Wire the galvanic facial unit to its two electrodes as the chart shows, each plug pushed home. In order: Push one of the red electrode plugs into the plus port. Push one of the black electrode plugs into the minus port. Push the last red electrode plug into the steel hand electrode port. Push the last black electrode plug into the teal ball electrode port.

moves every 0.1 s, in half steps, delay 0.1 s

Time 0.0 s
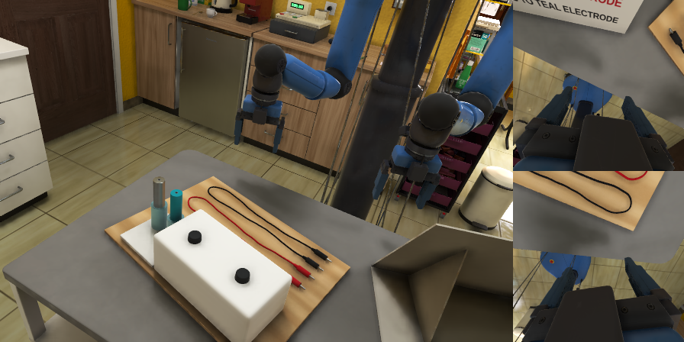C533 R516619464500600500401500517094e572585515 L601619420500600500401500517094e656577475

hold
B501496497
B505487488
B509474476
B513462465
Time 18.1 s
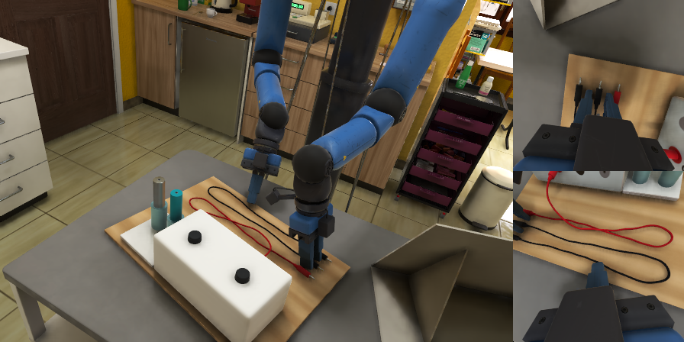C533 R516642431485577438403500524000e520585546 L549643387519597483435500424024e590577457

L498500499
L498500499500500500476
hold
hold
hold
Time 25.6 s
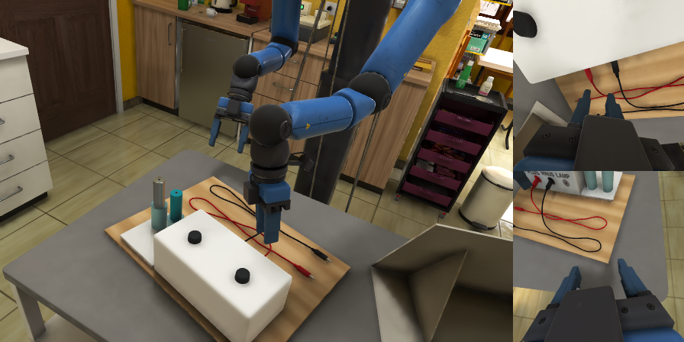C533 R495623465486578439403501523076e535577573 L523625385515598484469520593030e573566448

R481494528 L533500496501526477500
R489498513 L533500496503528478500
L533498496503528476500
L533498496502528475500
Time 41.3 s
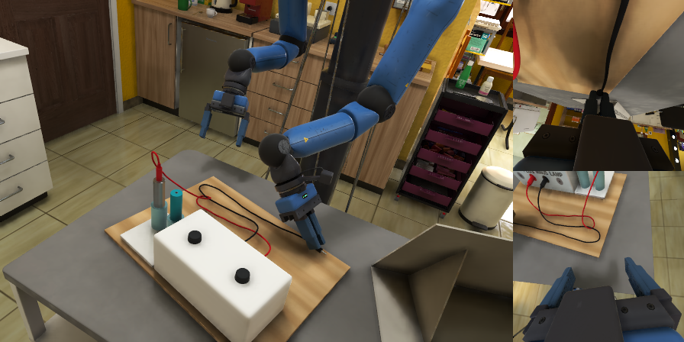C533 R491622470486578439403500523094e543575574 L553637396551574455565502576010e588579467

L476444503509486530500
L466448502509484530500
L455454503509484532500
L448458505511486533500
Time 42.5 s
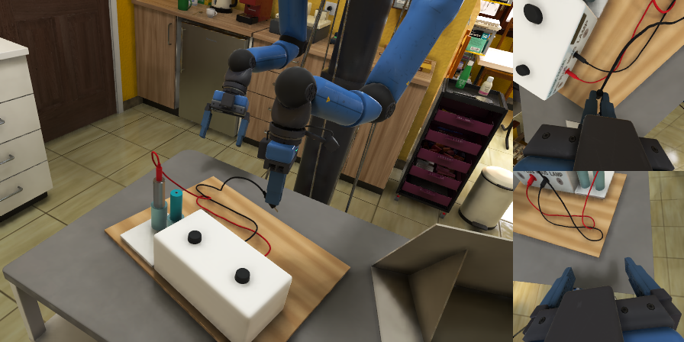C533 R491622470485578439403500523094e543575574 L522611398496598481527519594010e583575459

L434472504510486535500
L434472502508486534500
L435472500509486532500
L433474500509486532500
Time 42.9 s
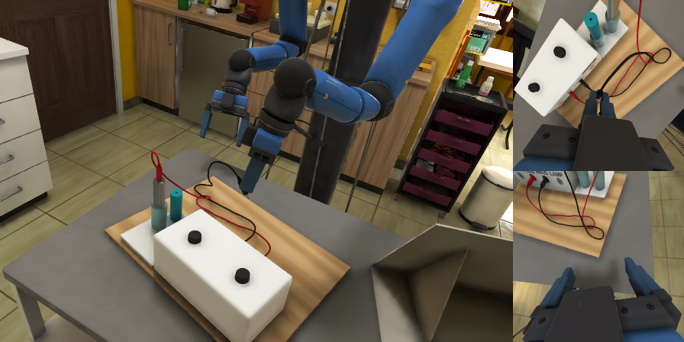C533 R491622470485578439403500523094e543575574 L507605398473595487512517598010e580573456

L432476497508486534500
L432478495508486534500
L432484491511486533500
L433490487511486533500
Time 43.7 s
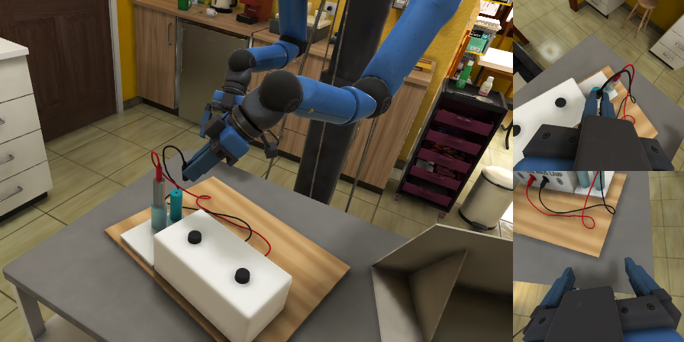C533 R491622470485578439403500523094e543575574 L478599394435575489486502599010e576570453

hold
L500502500
hold
hold
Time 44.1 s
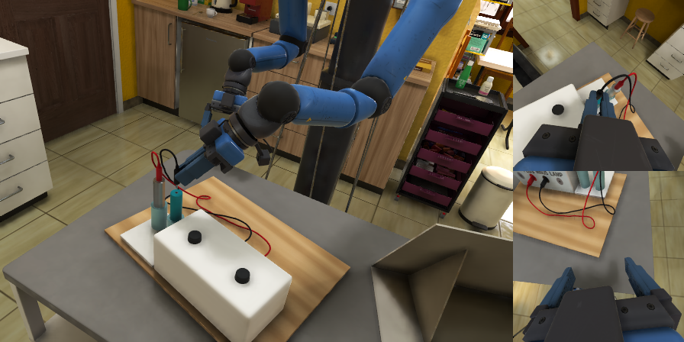C533 R491622470485578439403500523094e543575574 L476601393431571488483501599010e576570453

hold
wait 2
L499506502501500503500
L499514504
L501516503499500502500
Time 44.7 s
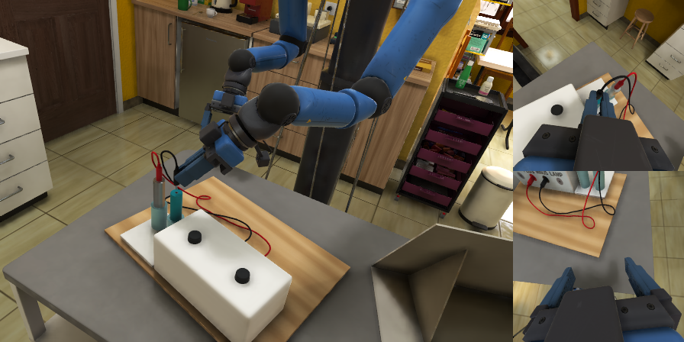C533 R491622470486578439403500523094e543575574 L476602393430570488483500599010e577570453

L500514500
L500516500
L500520500
L502528501
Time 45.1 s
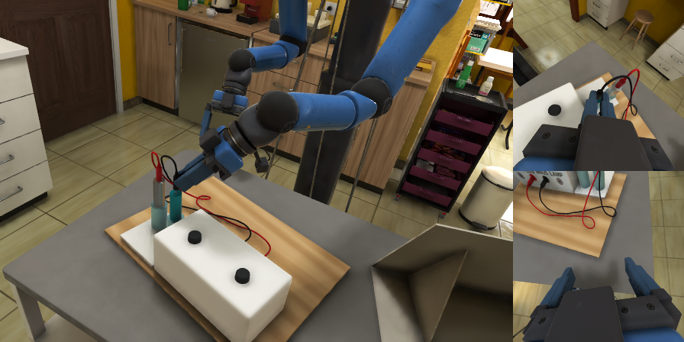C533 R491622470485578439403500523094e543575574 L476605393429569488483500599010e577570453

L502532501
L502532501
hold
L500512500
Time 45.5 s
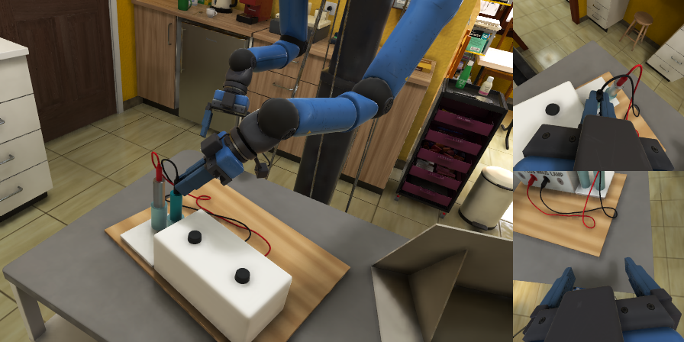C533 R492622471485577438403500523094e543575574 L476607394428568487483501599010e578571453

L500504500
L500502500
hold
hold
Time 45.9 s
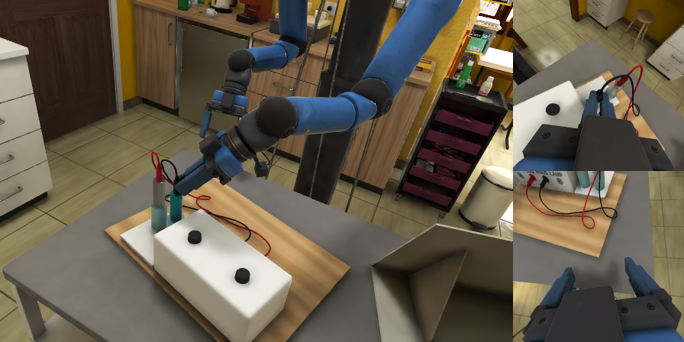C533 R491622470486578439403500523094e542575574 L476607393429570488483500599010e577571453

hold
L500502500501500498520
hold
hold
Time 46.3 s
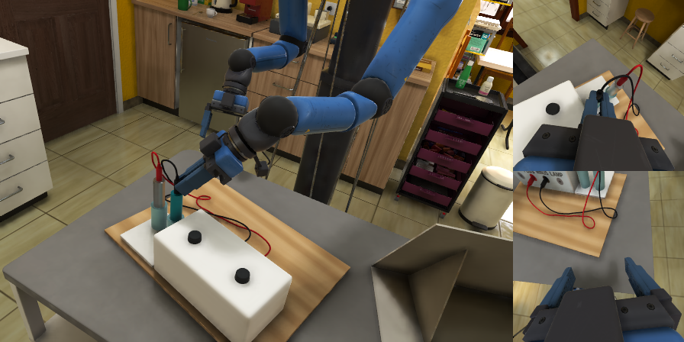C533 R491622470485578439403500523094e543575574 L476607394430570488483500599010e577571453

hold
L500498500
hold
L510490503
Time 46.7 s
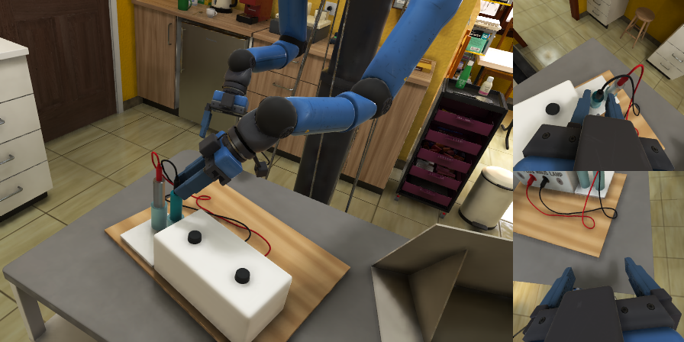C533 R491622470486578439403500523094e543575574 L476607393430570488483500599030e577571453

L523476505
L541466511500500500505
L559464521
L568468532500500500532
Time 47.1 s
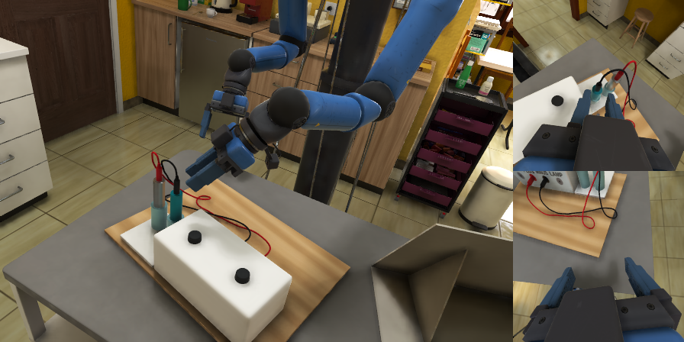C533 R491622470486578439403500523094e543575574 L483602395430570488483500599030e581573455

L571476541
L571486548500502500540
L568492549500502500540
L564494550502500501533
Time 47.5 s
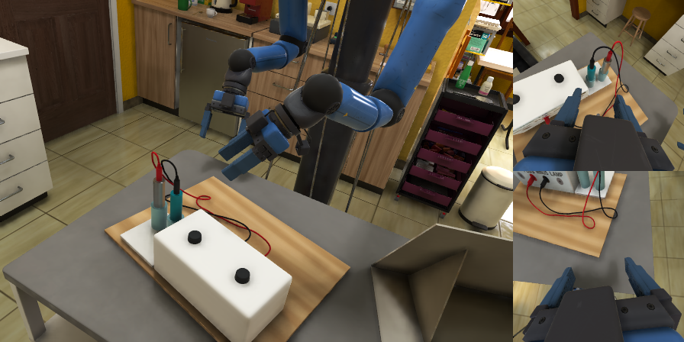C533 R491622470486578439403500523094e543575574 L498597405430570488484501599068e592580464

L559494546
L547496536
L534498525
L519498514
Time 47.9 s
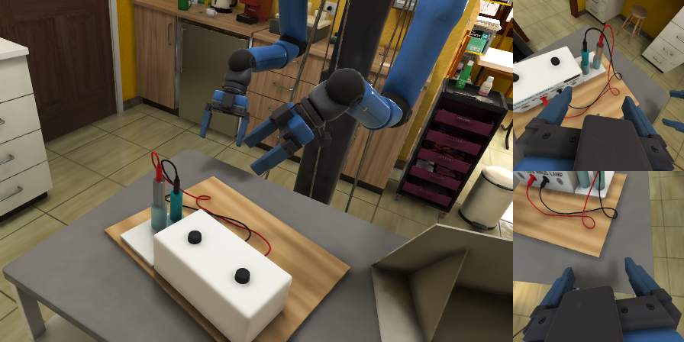C533 R491622470486578439403500523094e543575574 L510596414430570488483500599094e602583474

L506500506
hold
hold
hold
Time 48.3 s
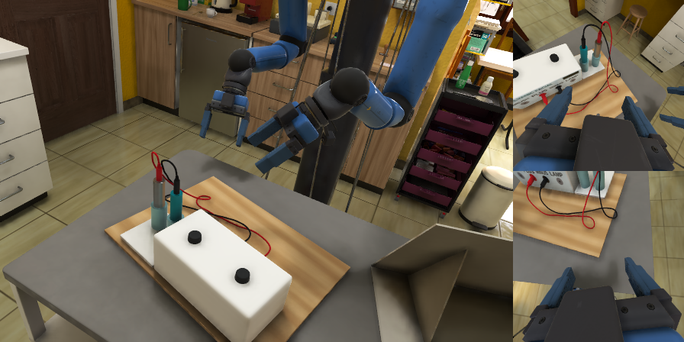C533 R491622470486578439403500523094e543575574 L512596415430570488483500599094e604584476

hold
hold
hold
hold
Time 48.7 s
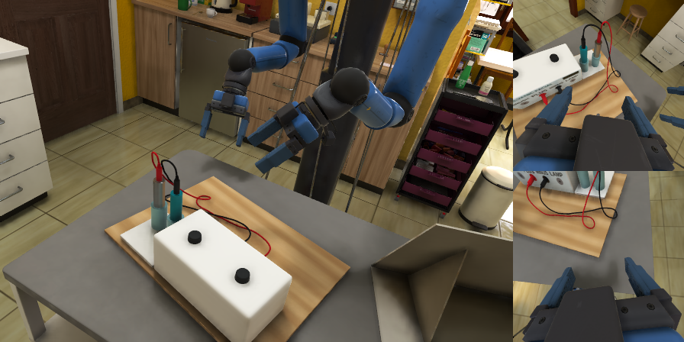C533 R491622470485578439403500523094e543575574 L512596415430570488483500599094e604584475

hold
hold
hold
hold
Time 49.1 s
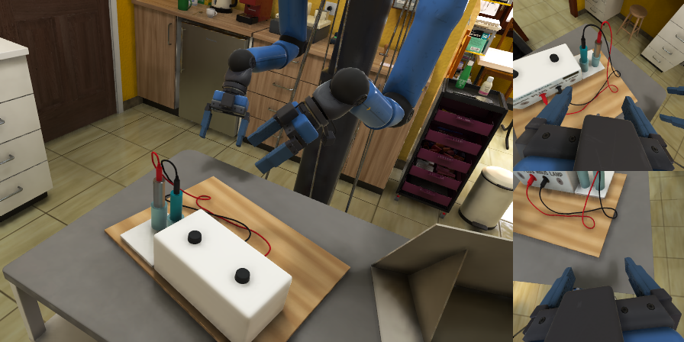C533 R491622470486578439403500523094e543575574 L512596415430570488483500599094e604584475

done
